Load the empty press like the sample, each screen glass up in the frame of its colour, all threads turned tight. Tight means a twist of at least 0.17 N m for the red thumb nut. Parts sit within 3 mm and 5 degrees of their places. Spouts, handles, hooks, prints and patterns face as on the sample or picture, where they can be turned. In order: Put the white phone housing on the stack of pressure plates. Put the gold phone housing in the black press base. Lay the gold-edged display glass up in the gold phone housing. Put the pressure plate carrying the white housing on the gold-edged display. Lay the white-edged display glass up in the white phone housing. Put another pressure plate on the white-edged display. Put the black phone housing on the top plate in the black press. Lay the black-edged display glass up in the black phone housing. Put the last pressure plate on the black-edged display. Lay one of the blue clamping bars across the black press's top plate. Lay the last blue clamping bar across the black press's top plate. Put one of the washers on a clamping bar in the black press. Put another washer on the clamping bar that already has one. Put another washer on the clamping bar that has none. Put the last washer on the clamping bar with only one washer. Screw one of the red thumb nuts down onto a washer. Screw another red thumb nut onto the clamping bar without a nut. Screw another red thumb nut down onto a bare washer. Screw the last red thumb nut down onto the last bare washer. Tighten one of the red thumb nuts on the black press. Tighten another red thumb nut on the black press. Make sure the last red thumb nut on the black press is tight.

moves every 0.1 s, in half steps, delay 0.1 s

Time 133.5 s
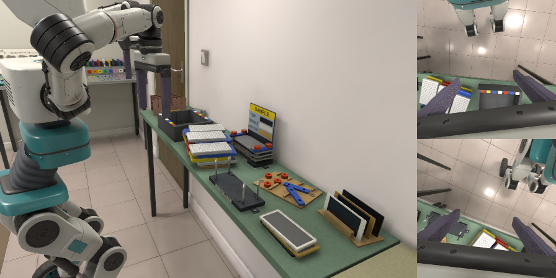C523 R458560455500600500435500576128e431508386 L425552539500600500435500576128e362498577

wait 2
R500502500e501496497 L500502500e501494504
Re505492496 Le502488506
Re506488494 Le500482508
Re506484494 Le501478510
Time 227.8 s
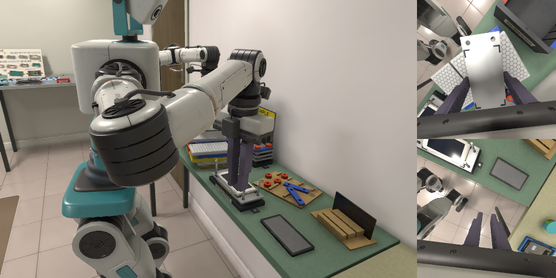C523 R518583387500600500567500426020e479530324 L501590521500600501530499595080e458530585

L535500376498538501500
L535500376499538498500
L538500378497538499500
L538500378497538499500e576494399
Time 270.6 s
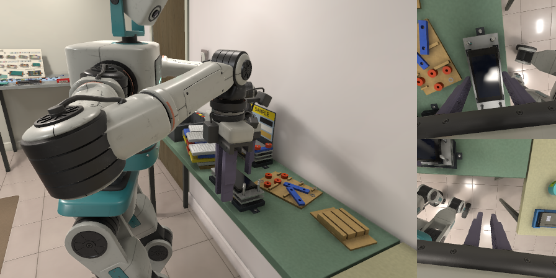C523 R509583377500600500535500406020e464531319 L524609446500600500410500456076e510538520

L499432504500498500500
L498420513500490500500
L490436543500468500500
L481462575500446500503e489476572
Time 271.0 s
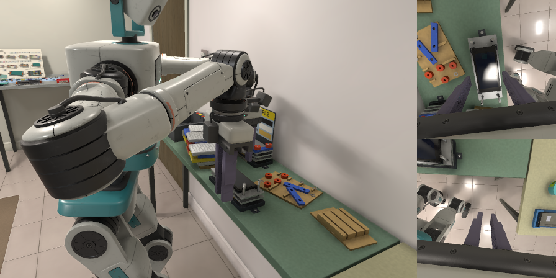C523 R509583377500600500535500406020e464531319 L524595447500600500412500453076e510531522

L475484602501426502500e479486596
L471496616501414502500e466494615
L469502623501410502500
L467502623501410502500
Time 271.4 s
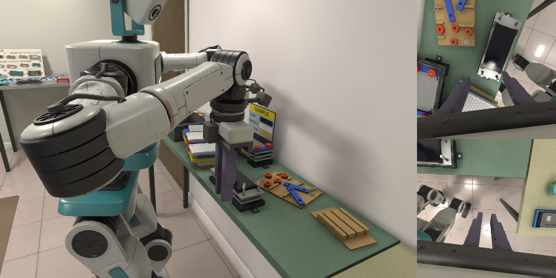C523 R509583377500600500535500406020e464531319 L518590467501600499446500416079e506528542

L467500623501410502500
L469502625501410502503
L469502625503408501500e407496600
Re500496500 L469502623503408501500e396496591
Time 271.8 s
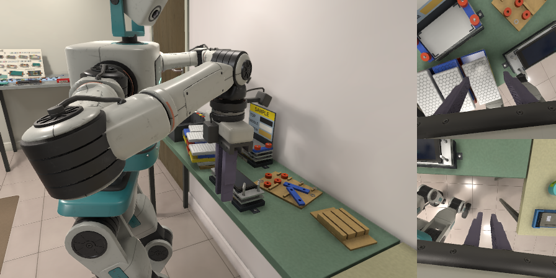C523 R509583377500600500535500406020e464531319 L511590494501600499511499401082e490529567

L469500623501410502500e387504581
L469502625501410502503e379504569
L469502625501410502500
L469500623501410502500
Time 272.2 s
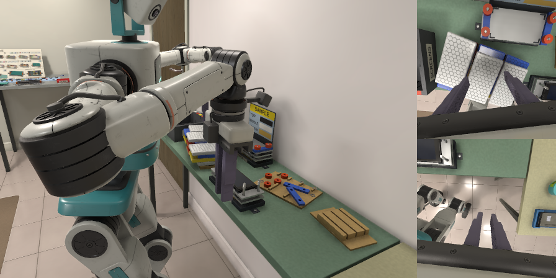C523 R509583377500600500535500406020e464531319 L505590521501600499572499430085e465529585

L469500623501410502500
L469502623503410501500
L469502623503410501500
L471500622501410502504
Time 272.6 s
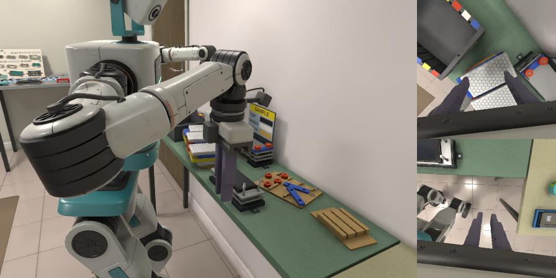C523 R509583377500600500535500406020e464531319 L498590548501600499600499491085e436531592

L471500622501412502500
L471500622503412501500
Re500498500 L471500622503410501500e445508490
L471500622503410501500
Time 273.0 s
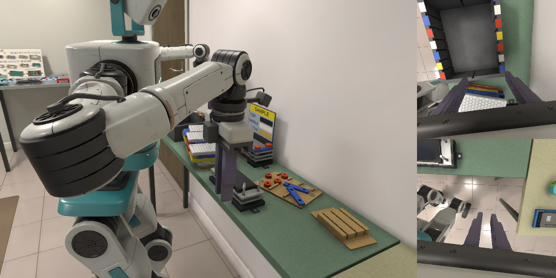C523 R509583377500600500535500406020e464531319 L491590574500600499583501556089e418531590

L471500622502412499500
L469500625502412499500
L469500623503410501500
L471500622503410501500
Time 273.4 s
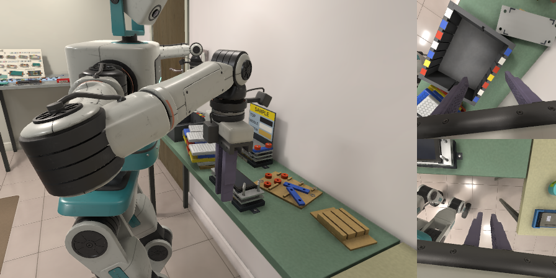C523 R509583377500600500535500406020e463530319 L484590601501600499529501596089e410532588

L473500621503412501500e516502505
L473500621502412499500e525504507
L473504617502416499500e534500508
L476512606503424501500e541498510
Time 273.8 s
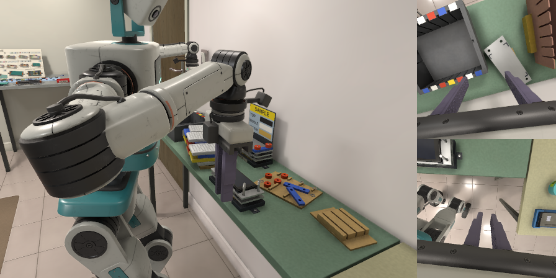C523 R509583377500600500535500406020e464531319 L477590627500600499462501592089e413532589

L486538571503448501500
L497562537502474499500
L500562515502492499500
L501546504
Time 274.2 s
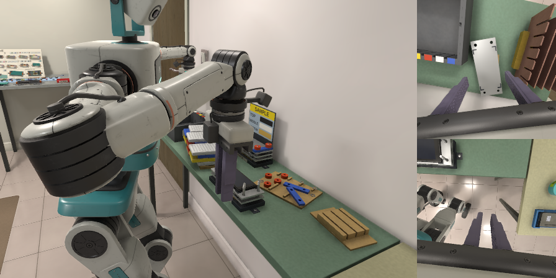C523 R509583377500600500535500406020e464531319 L472598643500600499428501569089e420531591

L504524499
L502508499
hold
hold
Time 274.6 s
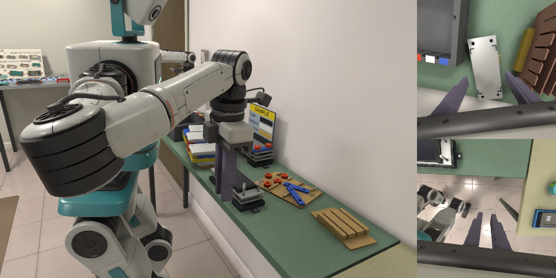C523 R509583377500600500535500406020e464531319 L473605644500600500427501569089e420532591

L499508498
L499520498
L500536500
L502548499
L502552499
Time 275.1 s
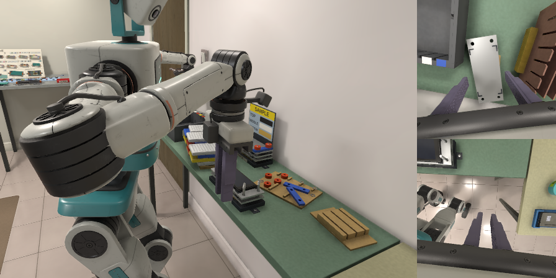C523 R509583377500600500535500406020e464531319 L472609644500600500428501569089e420532591

L500548500
L498536501
L500524500
L500514500
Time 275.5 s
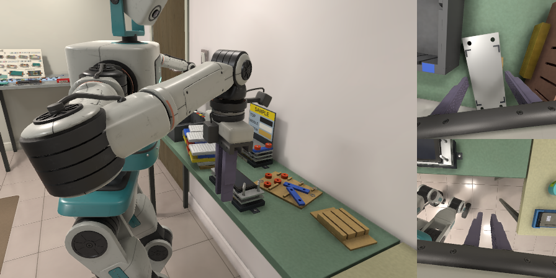C523 R509583377500600500535500406020e464531319 L473619644500600500428500569089e423532591

L502506499
hold
L500500500
L500500500501500502487
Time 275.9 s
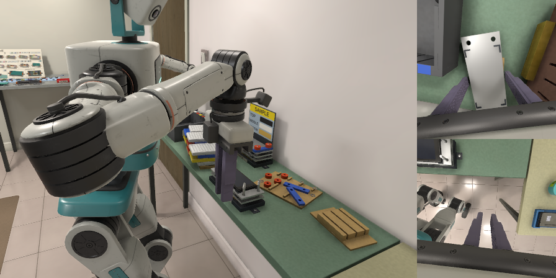C523 R509583377500600500535500406020e464531319 L473621644500600500428501569089e423532591

hold
L500500500500500500500
hold
hold
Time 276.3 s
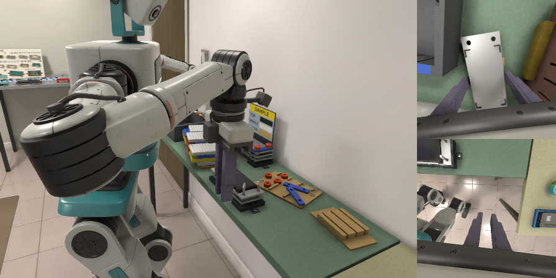C523 R509583377500600500535500406020e464531319 L473621644500600500428500569089e424532591

hold
hold
L500500500500500500493
hold
L500500500500500500504
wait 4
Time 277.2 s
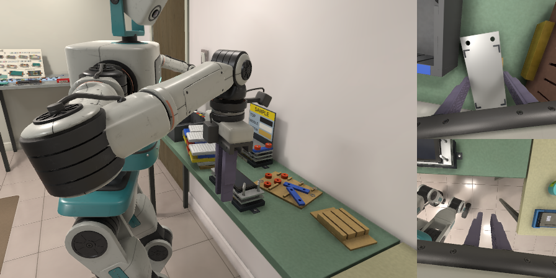C523 R509583377500600500535500406020e464531319 L473621644500600500428500569080e423532591

hold
L494486500
L487470500
L491440499
L496412499
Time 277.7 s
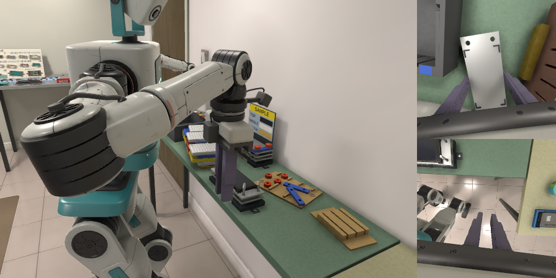C523 R509583377500600500535500406020e464531319 L471618644500600500428500569080e421532591

L500400500
L501404497
L507422477500506500500e487504498
L514442450500514500500e476506497
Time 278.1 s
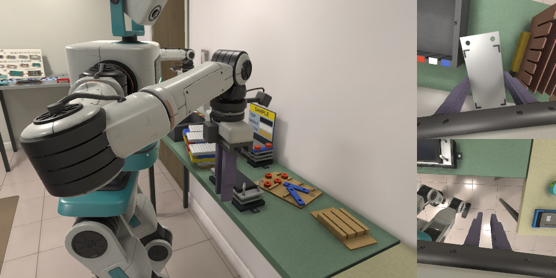C523 R509583377500600500535500406020e464531319 L471598644500600500428500569080e418531590

L521468418500522500500e467502495
L528488393498530501500e464500492
L529500382498534501500e469502493
L532500379498534501500e481504493
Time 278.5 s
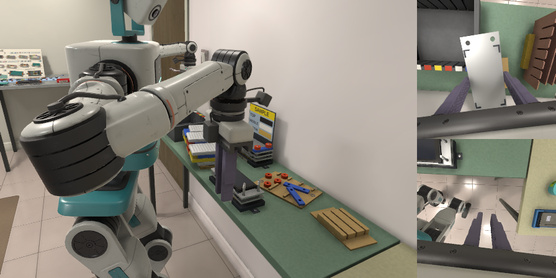C523 R509583377500600500535500406020e464530319 L475590627500600501439499580080e411531589

L531500377497534499500e493502498
L531500377496534499500e503500501
L533500377496534501500e514500504
L533500377498534501500e526500509
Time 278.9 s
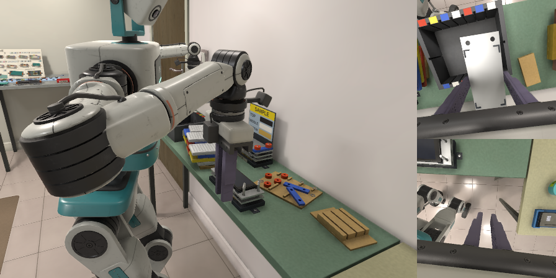C523 R509583377500600500535500406020e464531319 L482590602500600501461499592080e408532588

L533500377498534501500e536498510
L533500377497534499500e548498512
L531502377496534501500
L531500377496534501500
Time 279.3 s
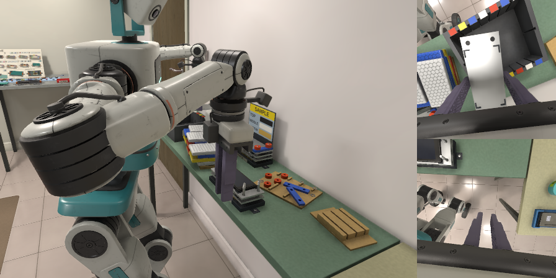C523 R509583377500600500535500406020e464531319 L489590575500600501486499599080e416531590

L533500377498534501500
L531500377498534501500
L531500377498534501500
Re500502500 L531500377497534499500e621492484
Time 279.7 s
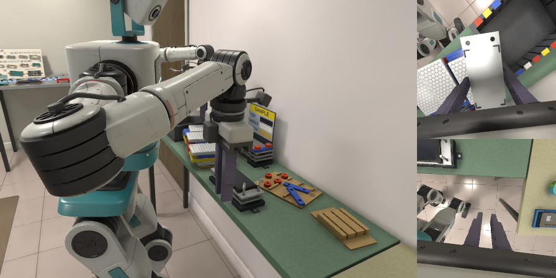C523 R509583377500600500535500406020e464531319 L496590549500600501512499599080e436531592

L531500377497534499500e625488470
L530498380498534501500e626490459
L530498380498534501500e625494445
L532500379498532501500e622494429
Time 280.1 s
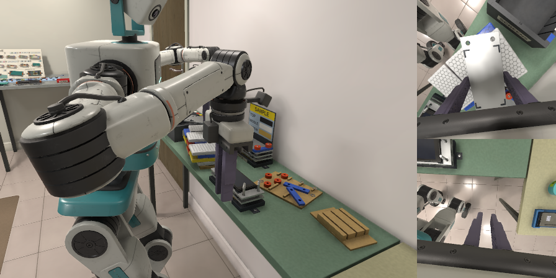C523 R509583377500600500535500406020e464531319 L503590523500600501536499593080e463529586

L532500379498532501500e615496417
L532498379497534499500e601496412
L530498380497534499500e590496403
L532498379497534499500e579496396
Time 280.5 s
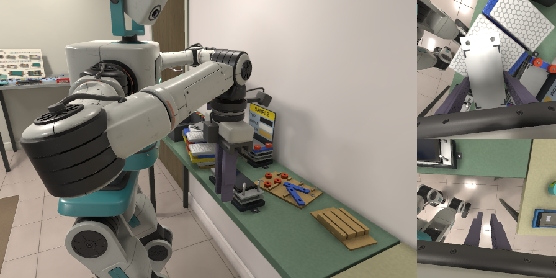C523 R509583377500600500535500406020e464530319 L510590497499600501559500581080e489528568

L532500379499534498500e570498386
L532498379499534498500e557496386
L532498379497534499500e544496386
L533500383497532499500
